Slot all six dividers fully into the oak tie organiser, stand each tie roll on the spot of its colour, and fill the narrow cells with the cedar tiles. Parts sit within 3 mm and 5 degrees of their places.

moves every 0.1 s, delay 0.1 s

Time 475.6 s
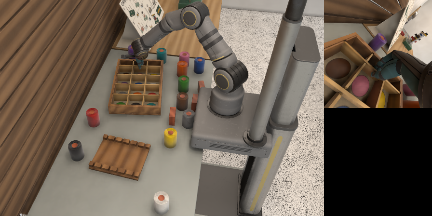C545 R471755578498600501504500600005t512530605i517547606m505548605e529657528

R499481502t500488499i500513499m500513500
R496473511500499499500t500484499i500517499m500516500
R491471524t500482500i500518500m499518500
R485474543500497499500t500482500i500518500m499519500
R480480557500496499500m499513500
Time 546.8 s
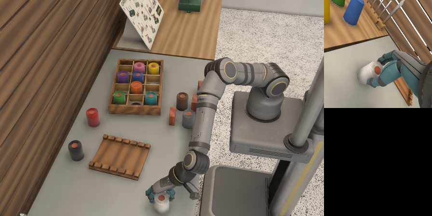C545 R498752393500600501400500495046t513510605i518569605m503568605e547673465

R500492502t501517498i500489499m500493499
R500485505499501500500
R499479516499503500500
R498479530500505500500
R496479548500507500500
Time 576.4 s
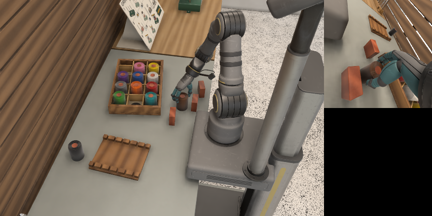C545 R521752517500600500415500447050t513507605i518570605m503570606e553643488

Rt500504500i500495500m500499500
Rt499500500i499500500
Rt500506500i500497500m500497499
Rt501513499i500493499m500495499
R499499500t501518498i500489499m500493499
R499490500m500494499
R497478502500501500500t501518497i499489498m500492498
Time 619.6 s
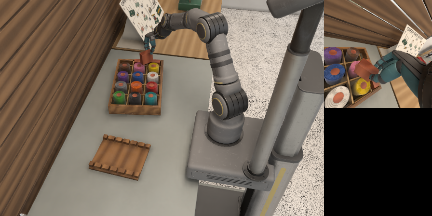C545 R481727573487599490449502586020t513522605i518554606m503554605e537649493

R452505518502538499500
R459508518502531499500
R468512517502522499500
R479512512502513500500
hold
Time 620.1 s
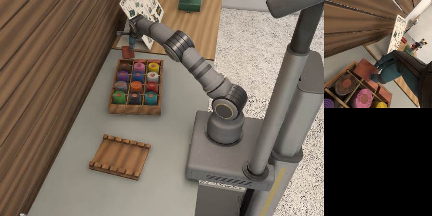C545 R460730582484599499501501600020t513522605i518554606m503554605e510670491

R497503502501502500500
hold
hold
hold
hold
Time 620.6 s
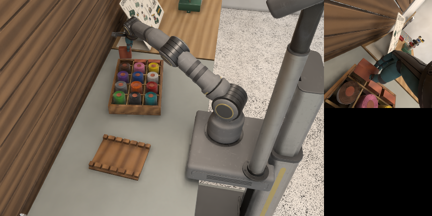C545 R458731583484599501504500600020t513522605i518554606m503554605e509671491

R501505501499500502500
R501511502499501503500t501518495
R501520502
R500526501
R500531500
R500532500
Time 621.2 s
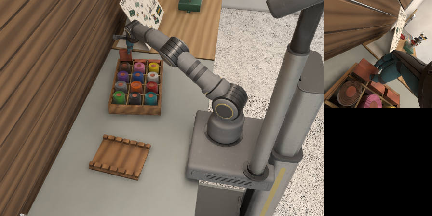C545 R459737583482598500505501600020t512522605i518554606m503554605e509673492

R500530500
R500525500
R500519500
R500513500
R500507500
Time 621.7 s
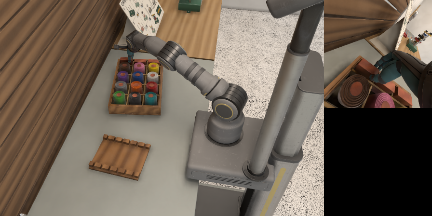C545 R459750583482598500505501600020t512522605i518554606m503555605e507679493

hold
hold
Rt501509498i500493498m500497499
Rt499500500i500499500m500499500
Rt500499500i500501500m500501500
R500501500t500499500i500502500m500502500
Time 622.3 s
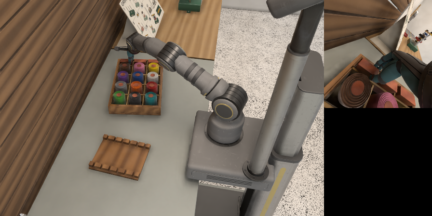C545 R459751583482598500505501600023t512520605i518554606m503555605e507679493

Rt500499500i500503500m500503500
Rt500498500i500503500m500503500
Rt501495499i500507499m500507500
Rt501497499i500505499m500508500
Rt501499500m500508501
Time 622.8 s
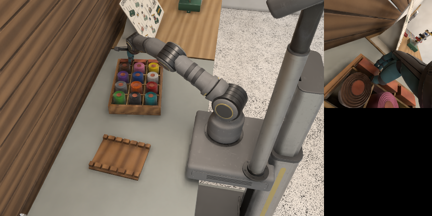C545 R459751583482598500505501600031t512516604i518561605m503560605e507679493

Rt500501500i500501500m500506501
R500496500
R500488500m501503501
R500479500i500499500m501501500
R500471500m500497500
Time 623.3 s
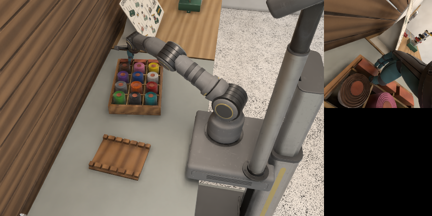C545 R459749583482598500505501600034t513517604i518562605m504565606e507678493

R500474500
Rm500497500
R500494500m500498500
hold
hold
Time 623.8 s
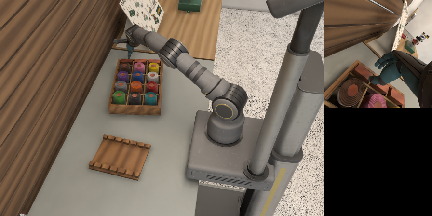C545 R459741583482598500505501600032t513517604i518561605m504561605e508674492

R501488498500500498500t500494500i500506500m500506500
R503476495500500495500t500489500i500512500m500512500
R510460486500500492500t500484500i500517500m500517500
R517454477500500490500t500482500i500518500m500518500
R523454469500500490500t500482499i500517499m500518500
R525460467500500491500t500487499
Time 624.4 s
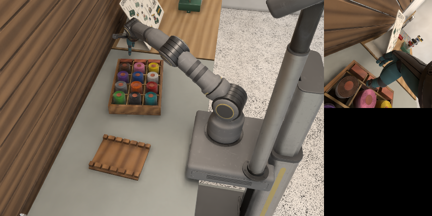C545 R462730580489599500505500600062t512503605i518577606m504577606e509668488

R523470471499500492500i500506499
R519479477
R512489487
R505496494500500498500
hold
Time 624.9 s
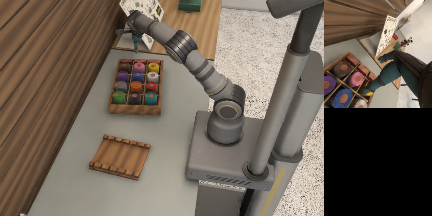C545 R471717568499600500505500600081t512490603i518588605m503589606e514656476

R500500500
hold
hold
hold
hold
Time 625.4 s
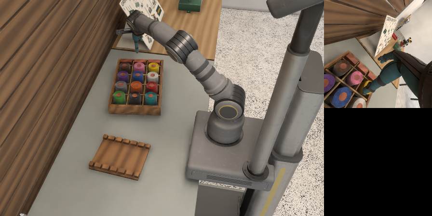C545 R471717568500600500504500600081t512490603i518588605m503589606e514656476

hold
hold
hold
hold
hold
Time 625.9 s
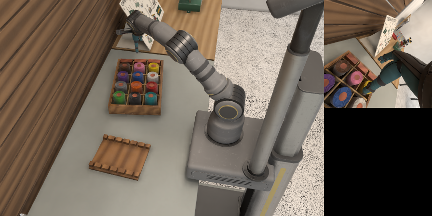C545 R471717568500600500505500600081t512490603i518588605m504589606e514656476

done
